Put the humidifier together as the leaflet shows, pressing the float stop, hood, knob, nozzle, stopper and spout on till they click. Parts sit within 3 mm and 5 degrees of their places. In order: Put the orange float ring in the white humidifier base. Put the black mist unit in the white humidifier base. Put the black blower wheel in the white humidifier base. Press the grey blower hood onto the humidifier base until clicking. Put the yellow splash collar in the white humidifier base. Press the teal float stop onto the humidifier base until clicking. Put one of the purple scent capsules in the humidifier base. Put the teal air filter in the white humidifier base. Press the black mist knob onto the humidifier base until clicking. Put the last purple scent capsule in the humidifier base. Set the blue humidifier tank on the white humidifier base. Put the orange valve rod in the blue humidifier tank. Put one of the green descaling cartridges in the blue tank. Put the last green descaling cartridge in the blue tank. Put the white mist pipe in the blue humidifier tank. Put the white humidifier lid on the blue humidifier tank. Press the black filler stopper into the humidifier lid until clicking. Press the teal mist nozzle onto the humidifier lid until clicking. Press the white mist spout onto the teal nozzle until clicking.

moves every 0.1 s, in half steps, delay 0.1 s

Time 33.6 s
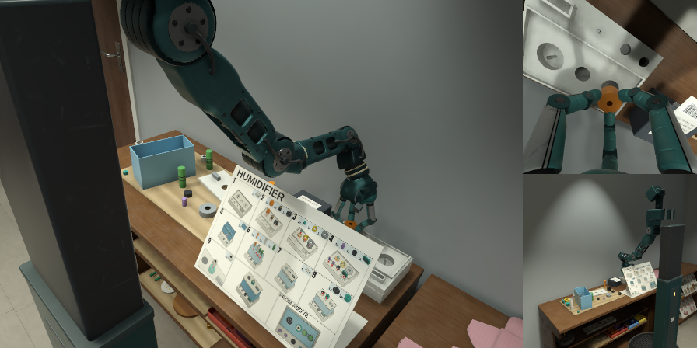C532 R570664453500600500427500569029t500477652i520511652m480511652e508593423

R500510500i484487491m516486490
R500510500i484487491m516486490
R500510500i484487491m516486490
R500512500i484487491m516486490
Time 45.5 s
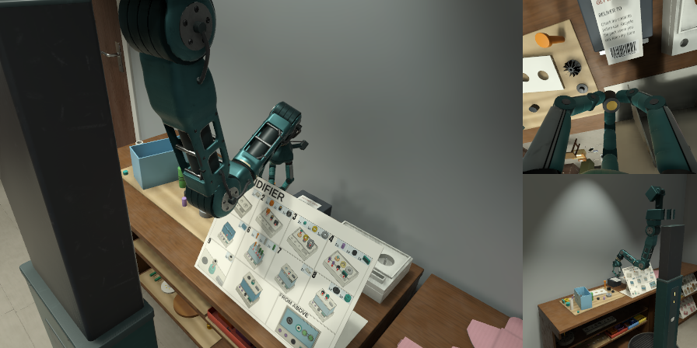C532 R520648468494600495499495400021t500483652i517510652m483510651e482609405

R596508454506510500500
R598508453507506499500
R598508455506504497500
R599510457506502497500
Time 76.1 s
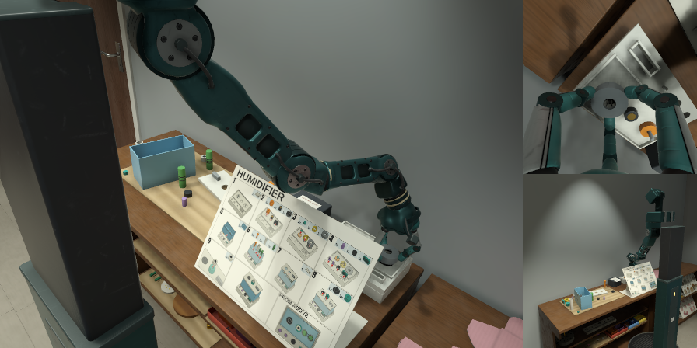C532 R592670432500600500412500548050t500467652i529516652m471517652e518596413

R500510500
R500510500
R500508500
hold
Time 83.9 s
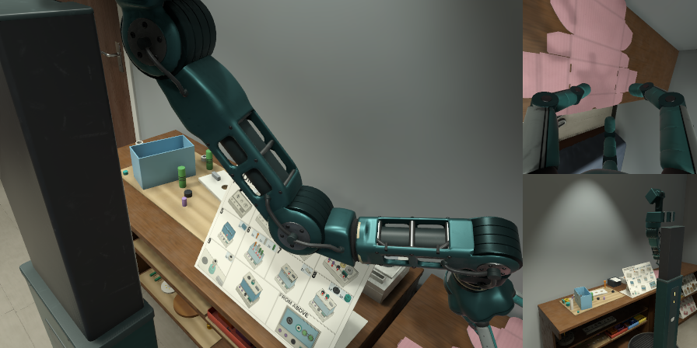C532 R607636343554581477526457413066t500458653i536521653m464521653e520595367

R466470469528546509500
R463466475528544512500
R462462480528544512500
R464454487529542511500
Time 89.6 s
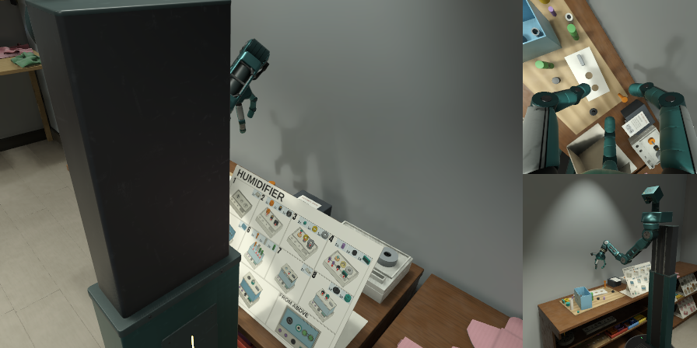C532 R485618522513595528595496469066t500458653i536521653m464521653e459592454

B561500500
B565500500
B568500500
B570500500
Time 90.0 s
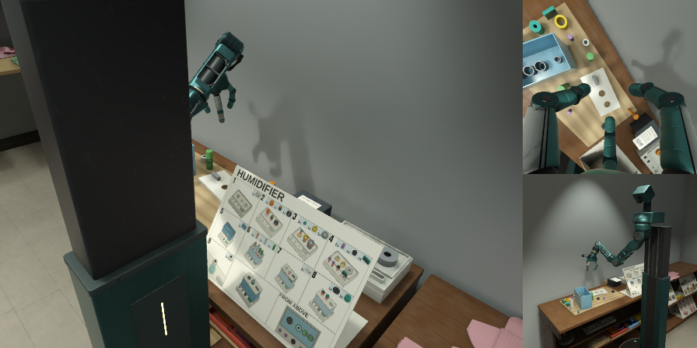C532 R466618541513595528595496469066t500458653i536521653m464521653e440592473

B572500500
B571500500
B569500500
B567500500
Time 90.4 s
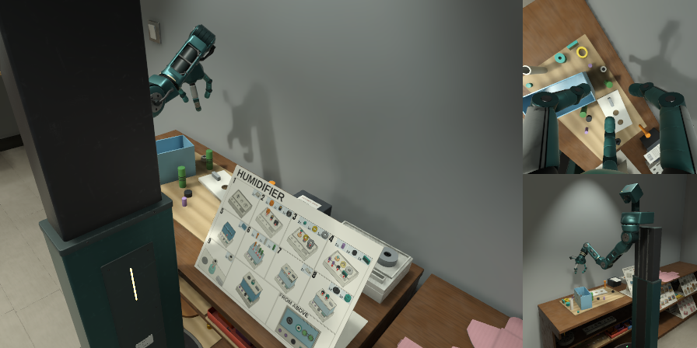C532 R445618563513595528595496469066t500458653i536521653m464521653e418592495

B564500500
B560500500
B554500500
B547500500
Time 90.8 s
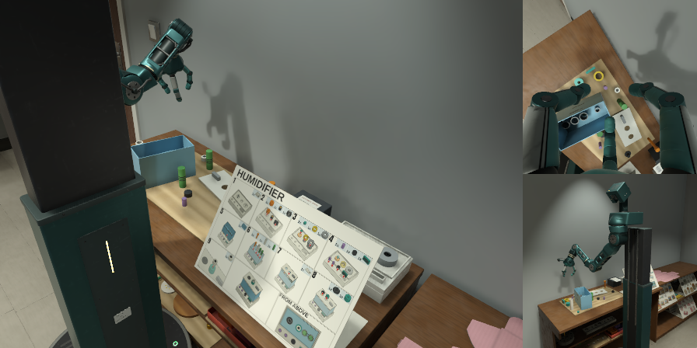C532 R424618584513595528595496469066t500458653i536521653m464521653e400592513

B540500500
B532500500
B524500500
B515500500
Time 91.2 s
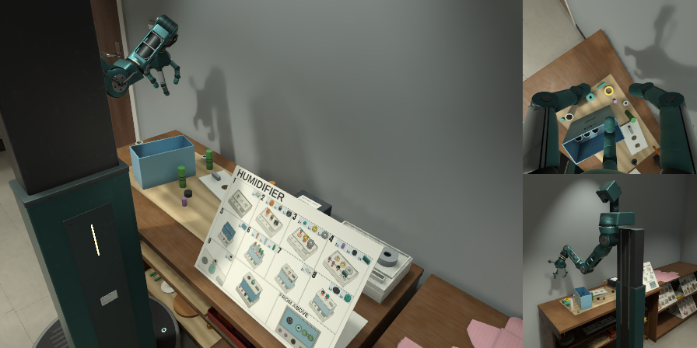C532 R414618594513595528595496469066t500458653i536521653m464521653e390592524

B507500500
hold
hold
hold
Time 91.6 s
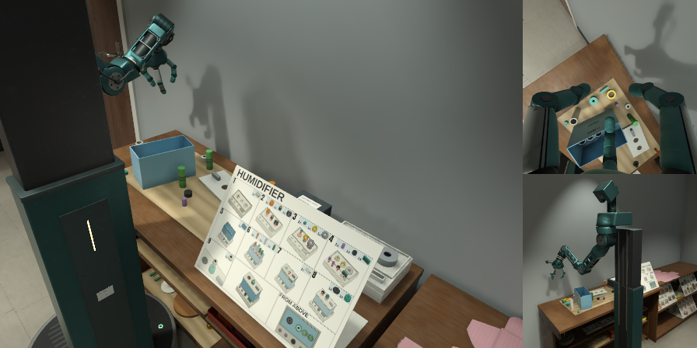C532 R412618595513595528595496469066t500458653i536521653m464521653e389592525

hold
hold
hold
hold
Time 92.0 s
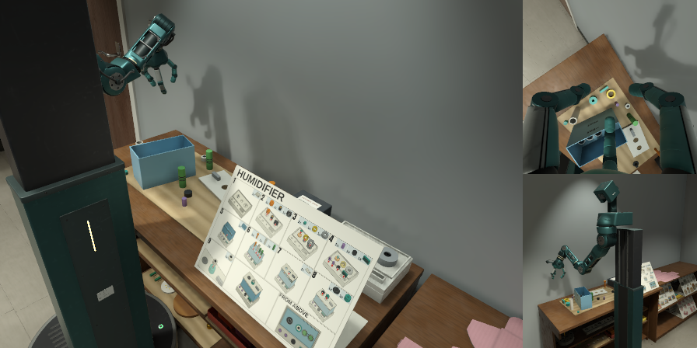C532 R412618595513595528595496469066t500458653i536521653m464521653e389592525

hold
R501504499
R500514500e500516500
R499528501e500528500
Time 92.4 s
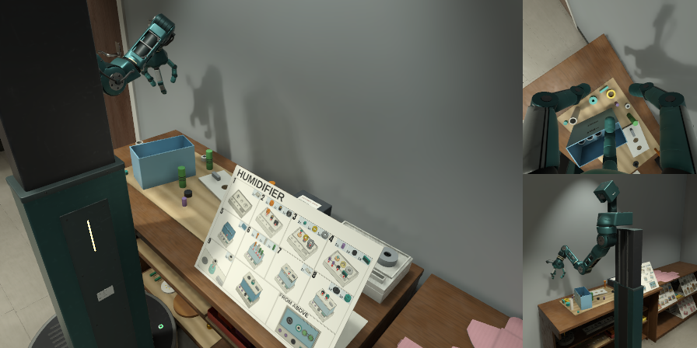C532 R413619595513595528595496469066t500458653i536521653m464521653e389593525

R499530501e500532500
R500520500e500522500
hold
hold
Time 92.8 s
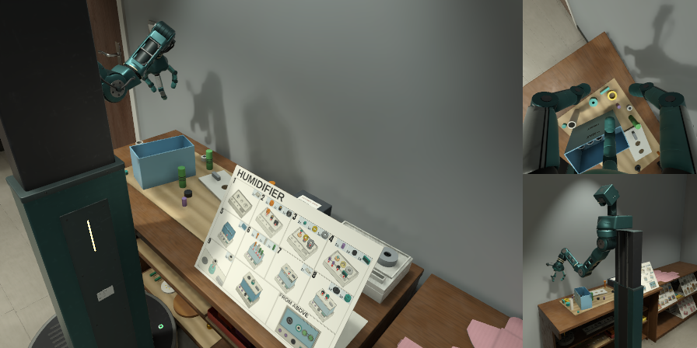C532 R413624595513595528595496469066t500458653i536521653m464521653e389598525

hold
hold
E499500
E486499
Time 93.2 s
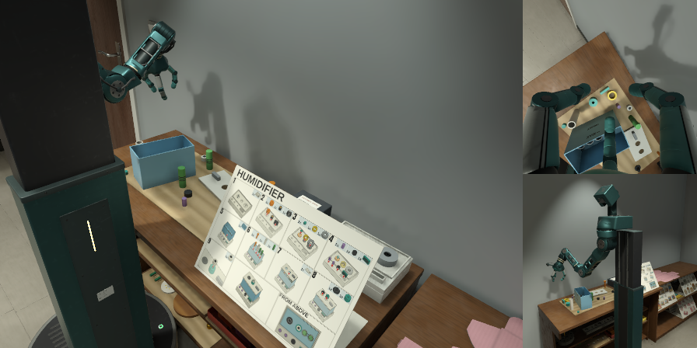C532 R413624595513595528595496469066t500458653i536521653m464521653e389598525

E462498
E431497
E400495
E374494
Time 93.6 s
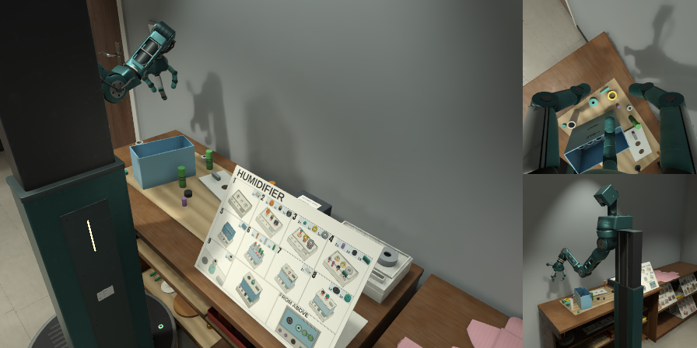C532 R413624595513595528595496469066t500458653i536521653m464521653e389598525

E354493
E343493
E341493
E348493
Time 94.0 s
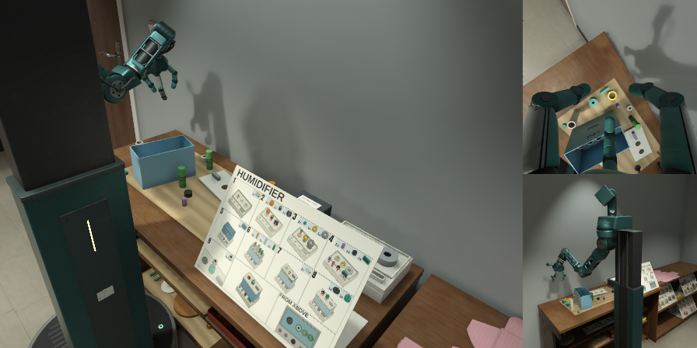C532 R413624595513595528595496469066t500458653i536521653m464521653e389598525

E365494
E389495
E420496
hold
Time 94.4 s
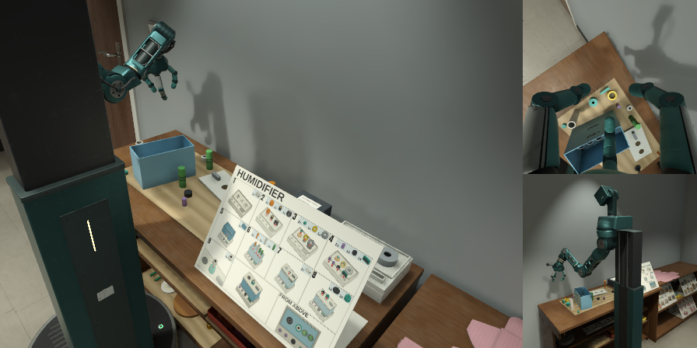C532 R413624595513595528595496469066t500458653i536521653m464521653e389598525

hold
hold
hold
hold
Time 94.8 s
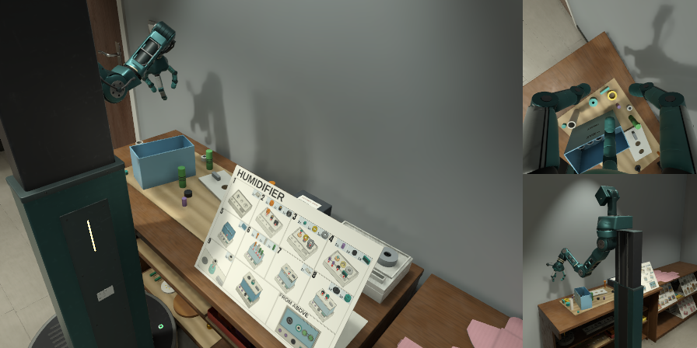C532 R413624595513595528595496469066t500458653i536521653m464521653e389598525

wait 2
R508510494500508503500t500501500
R517526489498518507500
R523546483495534512500
R527558482493548516500
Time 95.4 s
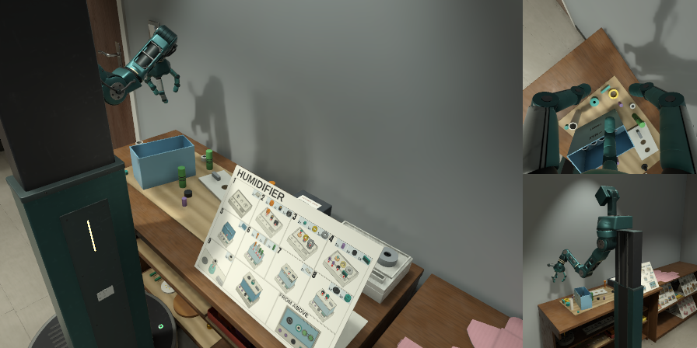C532 R415629593512596524590500457066t500459653i536521653m464521653e389599522

R529566481491556521500
R527570482490560519500
R527574482490564516500
R527576482489564515500
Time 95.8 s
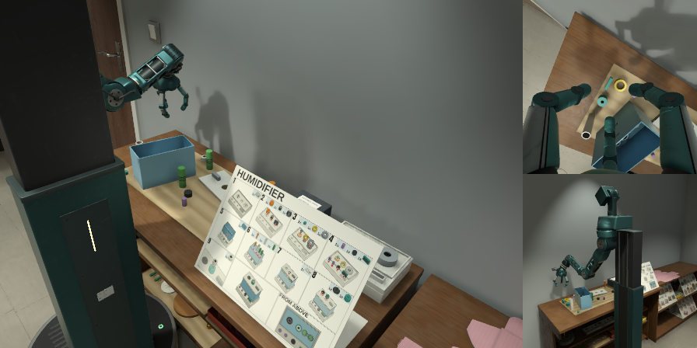C532 R421644589506599513562506422066t500459653i536521653m464521653e389603517

R527582482488562513500
R529590481486560509500
R526594481490548506500
R523590483493534504500
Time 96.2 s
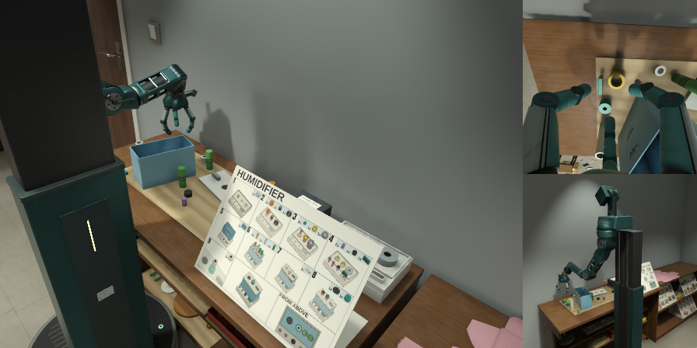C532 R427663585500600502524502403065t500459653i536521653m464521653e389604516

R515574490497518500500
R506552495
R502530499
R500512500
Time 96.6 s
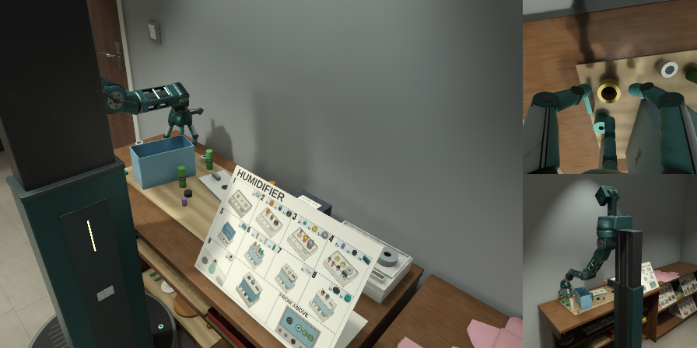C532 R429676583500600500516500401065t500459653i536521653m464521653e390603517

R498502501500500500500
hold
hold
R500500500
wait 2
R500508500t500503500i497498500m503498500
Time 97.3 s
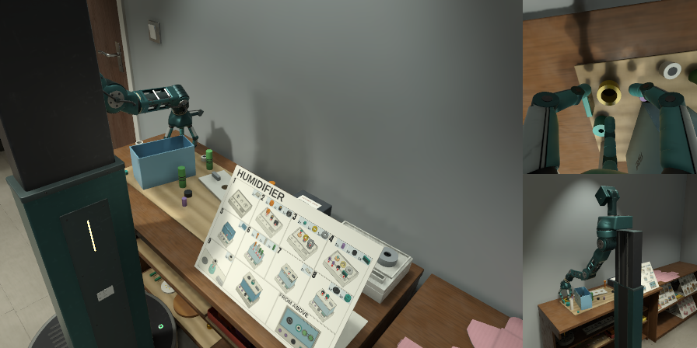C532 R429676583500600500516500401065t500459653i536521653m464521653e390602517

R500516500t500505500i495497500m505497500
R500520500t500505500
R502520499t500505500i495497500m505497500
R502516499t500505500i495497500m505497500
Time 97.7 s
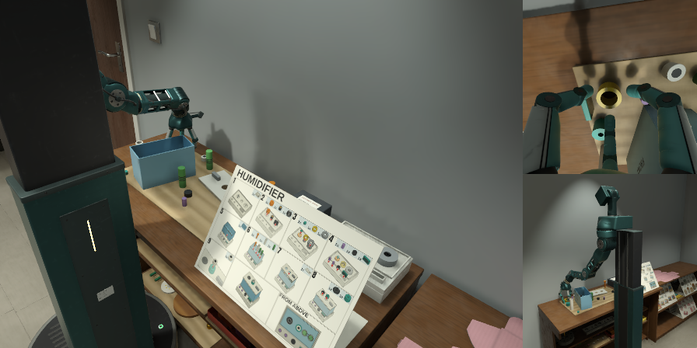C532 R429679583500600500516500401055t500464653i531518653m469518653e392601518

R500510500t500505500i495497500m505497500
R500506500t500505500i495497500m505497500
Rt500505500i495497500m505497500
Rt500505500i495497500m505497500
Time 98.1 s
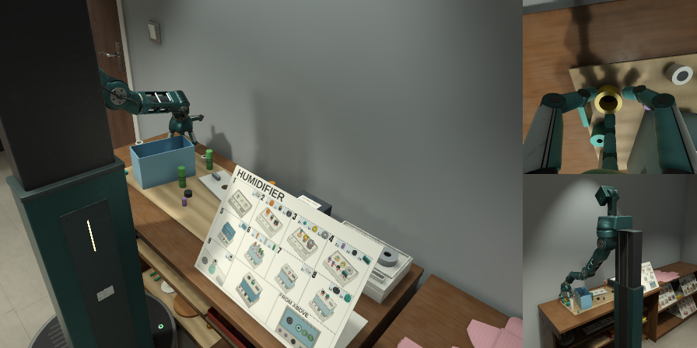C532 R429682583500600500516500401042t500471653i525515653m475515653e392600519

Rt500506500i495497500m505497500
Rt500504499i496498498m505497498
Rt500509496i489493494m512493494
Rt500514493i482489490m519489490
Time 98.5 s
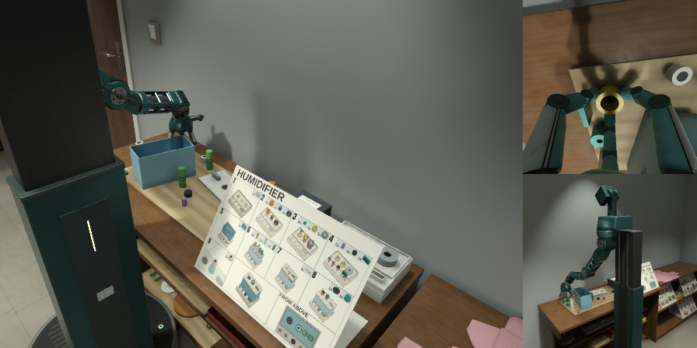C532 R429681583500600500516500401036t500473653i523513652m477513653e392600519

Rt500516493i481489490m520489490
hold
Rt500515494
R498496501
R497482500
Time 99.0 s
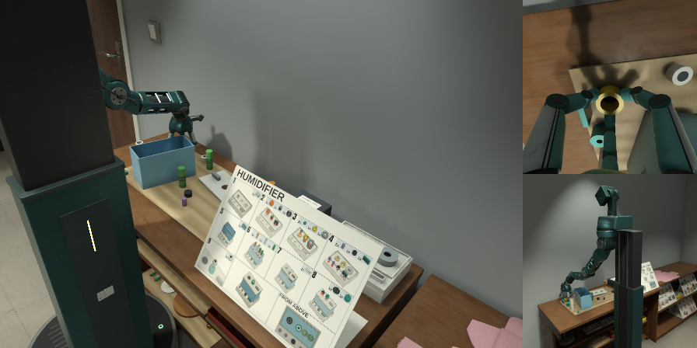C532 R429681583500600500516500401035t500474652i522513652m478513652e392600519

R493464501
R479448502500498500500
R462438501500496500500
R443430501500494500500
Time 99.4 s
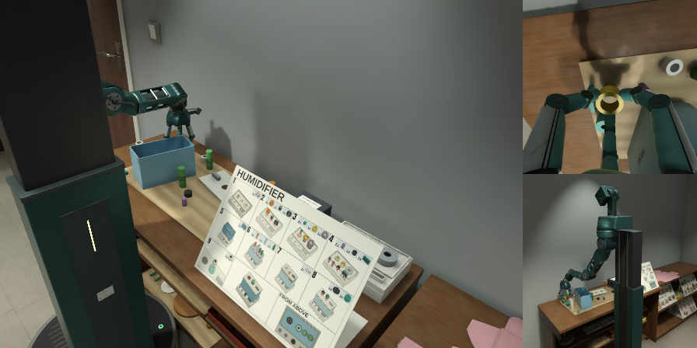C532 R425671584500600501517500402035t500474652i522513652m478513652e387605515

R433426501500492500500
R427424504501490502500
R426424505501490502500
R426426505501490502500
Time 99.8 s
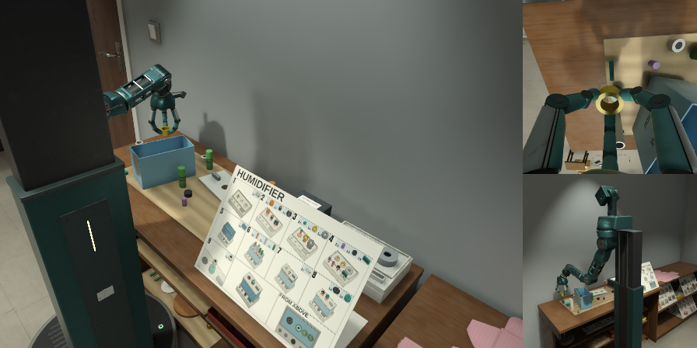C532 R410655584500600502524502403035t500474652i522513652m478513652e379610512

R426428505501488502500
R423428505500488500500
R423428505500488500500
R421428506501488502500
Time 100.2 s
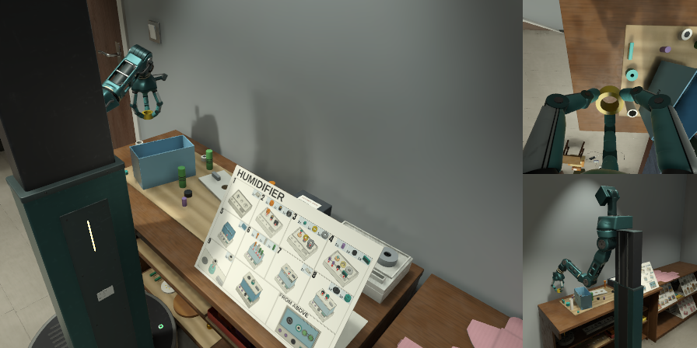C532 R394639585501600503532503405035t500474652i522513652m478513652e373611513

R421430506501488502500
R420430505501486502500
R420430505501486502500
R420432505501488502500
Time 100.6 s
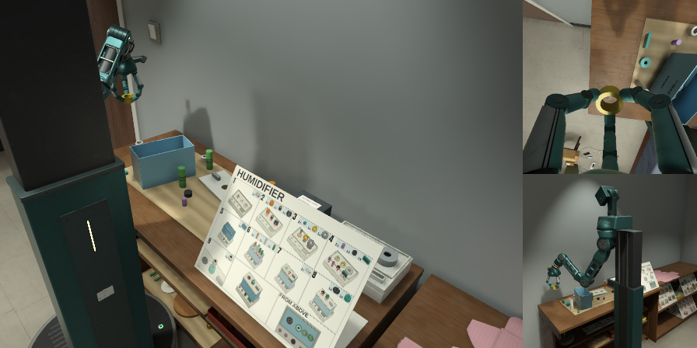C532 R377624586500600505541505409035t500474652i522513652m478513652e369609518

R420434505501488502500
R419434506500488500500
R419436506502488499500
R420440505503490500500
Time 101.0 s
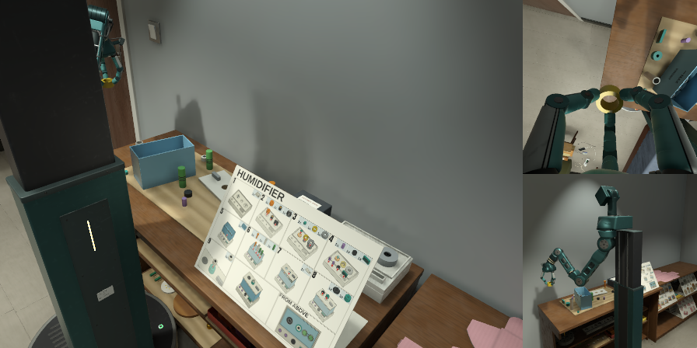C532 R359610587500600506549505413035t500474652i522513652m478513652e362604527

R424448504501490502500
R436468502
R452486502500496500500
R476496502
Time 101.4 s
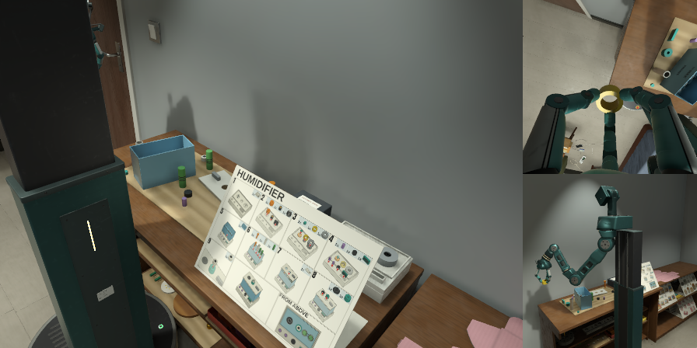C532 R345603588500600507553506415035t500474652i522513652m478513652e355601532

hold
R500500500
hold
hold
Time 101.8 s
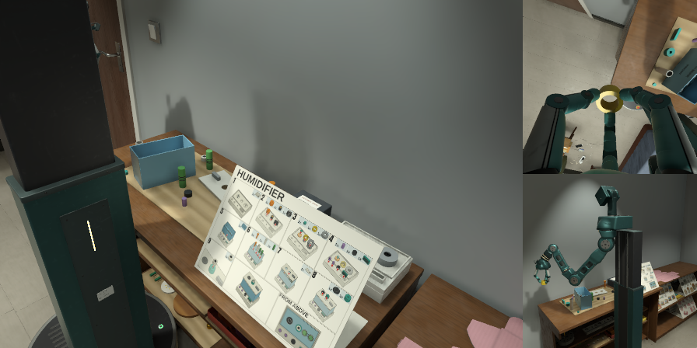C532 R344602588500600507553506416035t500474652i522513652m478513652e354601532

B494500500
Ri482490492 B483500499
B471500498
B460500498
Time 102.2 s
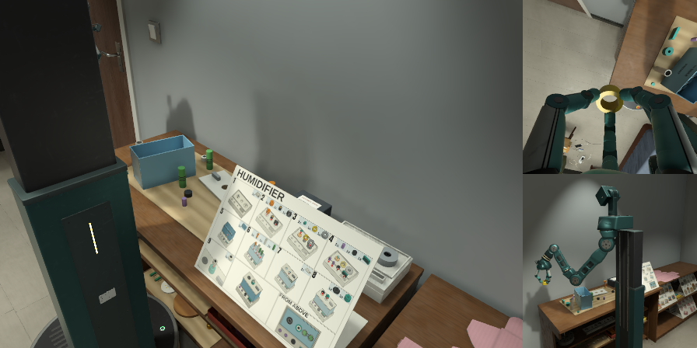C532 R348603584500600507553506415035t500474652i522513652m478513652e359601527

B450500498
B443500497
B438500497
B434500496
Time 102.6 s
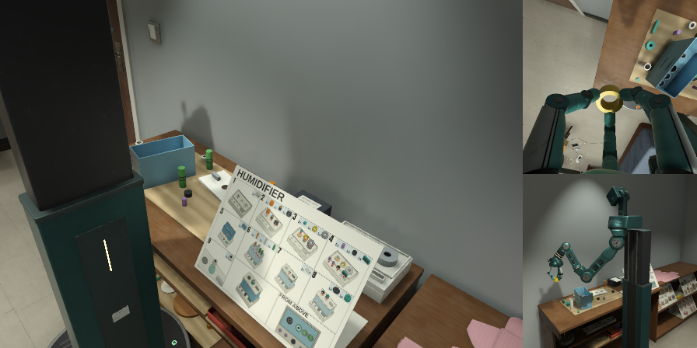C532 R369603564500600507552506415035t500474652i522513652m478513652e376601511

B434500496
B436500496
B439500497
B445500497
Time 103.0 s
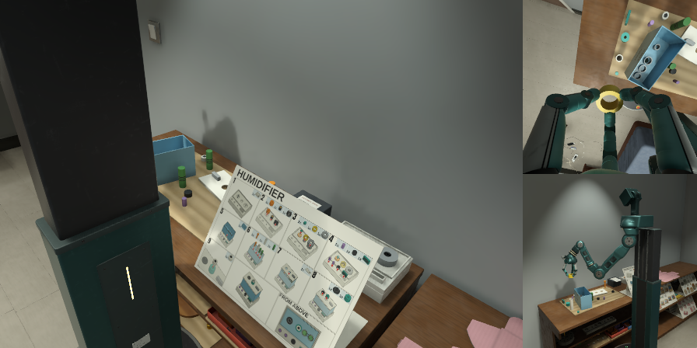C532 R390602544500600507552506415035t500474652i522513652m478513652e396601491

B453500497
B463500498
B474500499
B486500500
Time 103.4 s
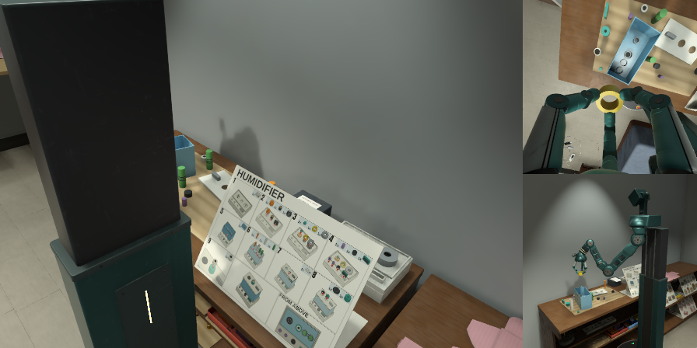C532 R400602534499600507551507414035t500474652i522513652m478513652e408601479

B496500499
B501500495
B501500490
B500500483
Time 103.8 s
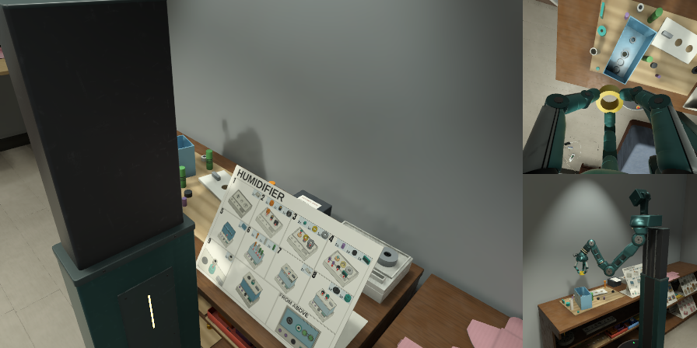C532 R401603535500600507550506413035t500474652i522513652m478513652e410601478

B500500477
R506498497 B500500471
B500500466
B500500461
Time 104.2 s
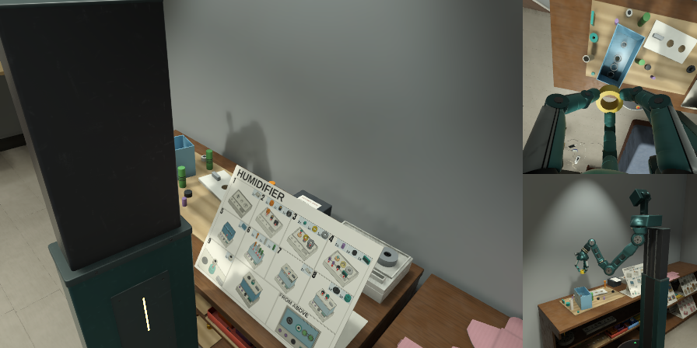C532 R413602536500600507542506410035t500474652i522513652m478513652e416601479

B500500456
B500500451
B500500445
B500500441
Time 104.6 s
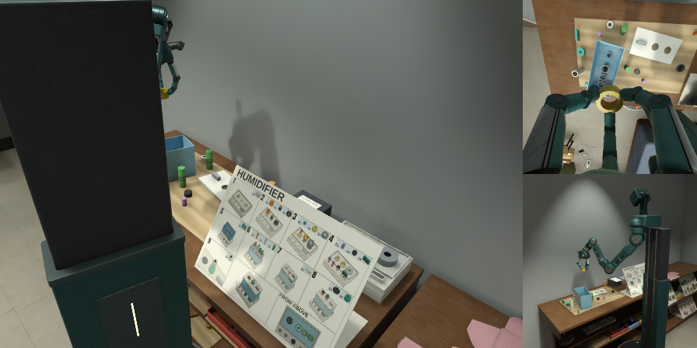C532 R431603536502600507529506405035t500474652i522513652m478513652e426601479

R503500499 B500500437
B500500433
R500500500 B500500430
B500500427
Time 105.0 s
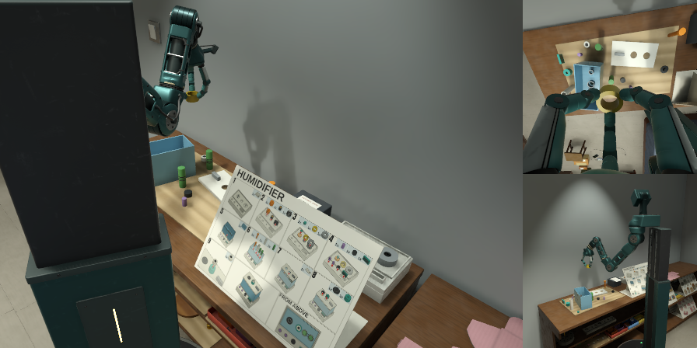C532 R460603530503600506507506400035t500474652i522513652m478513652e441601477

B500500423
B500500420
B500500419
B500500417
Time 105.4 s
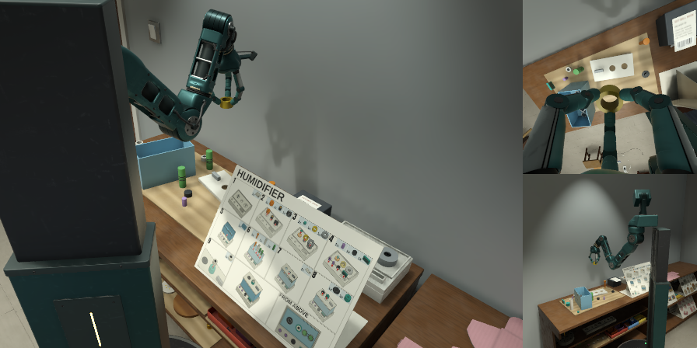C532 R485603520504600506486506401035t500474652i522513652m478513652e456601470

B500500415
B500500414
B500500413
B499500412
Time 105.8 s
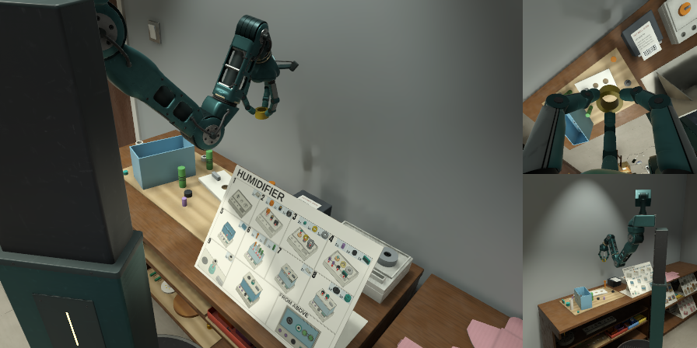C532 R512603500506600504461506408035t500474652i522513652m478513652e471601459

B499500413
B500500413
B501500414
R500500500 B500500415
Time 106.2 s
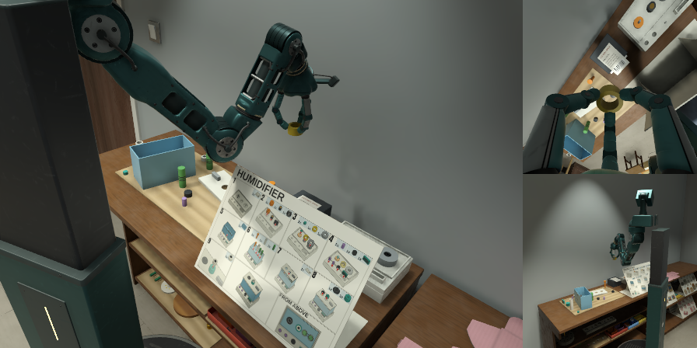C532 R533603473506600503439506421035t500474652i522513652m478513652e483601445

B500500417
B500500420
B500500421
B500500424
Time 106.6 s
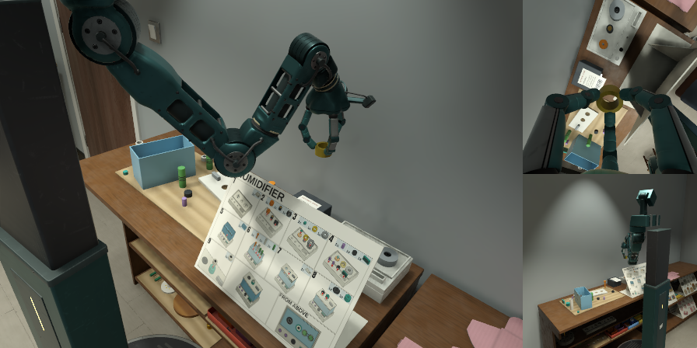C532 R545603445507600501422506438035t500474652i522513652m478513652e490601429

B500500428
B500500432
B500500435
B500500440
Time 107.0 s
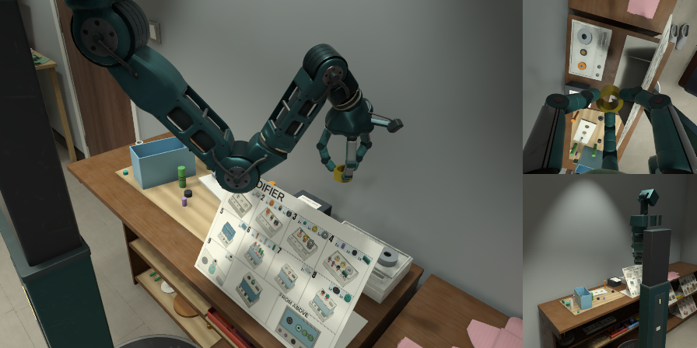C532 R551603418507600500411506456035t500474652i522513652m478513652e494601414

R499500501 B500500444
B500500449
B500500453
B500500459
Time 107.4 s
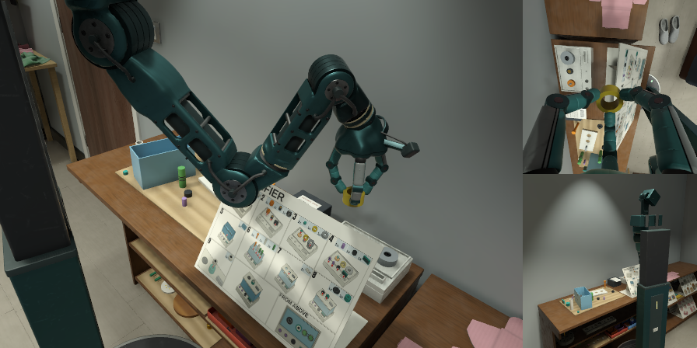C532 R551603398507600499405506470035t500474652i522513652m478513652e494601403

B500500464
R501498503 B500500469
B500500474
B500500481
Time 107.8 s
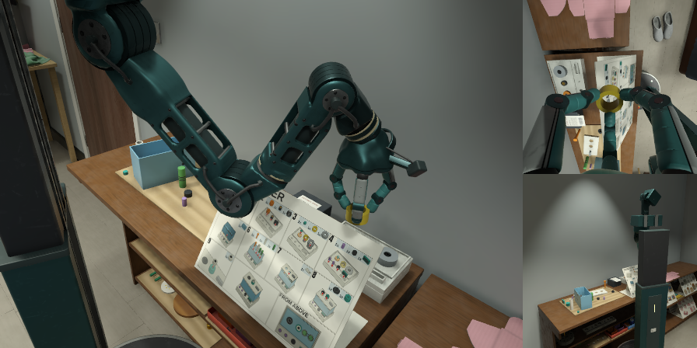C532 R549602386507600498402506479035t500474652i522513652m478513652e493601396

Ri482491492m520488489 B500500487
B500500492
hold
hold
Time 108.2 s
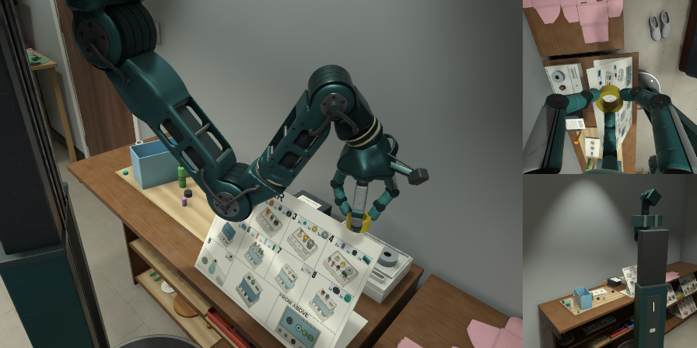C532 R549602382507600498402506482035t500474652i522513652m478513652e493601394

hold
E503500
E518501
E543503
E573505
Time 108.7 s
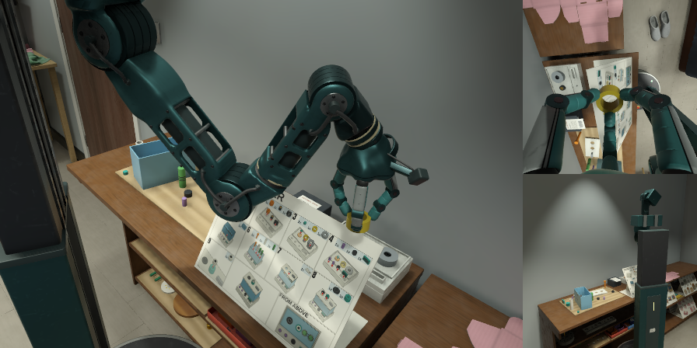C532 R549602383507600498402506482035t500474652i522513652m478513652e493601394

E603506
E628507
E649509
E662510
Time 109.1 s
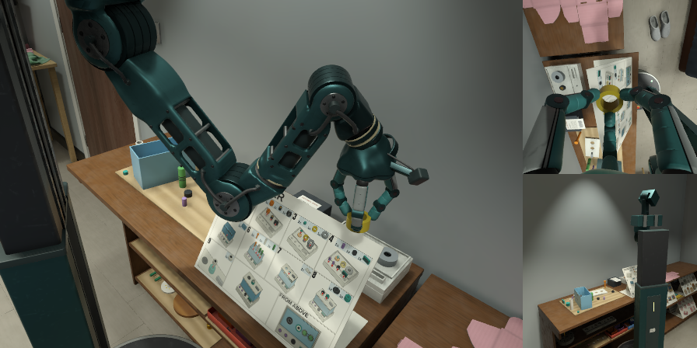C532 R549602383507600498402506482035t500474652i522513652m478513652e493601394

E667510
E665510
E656509
E639508
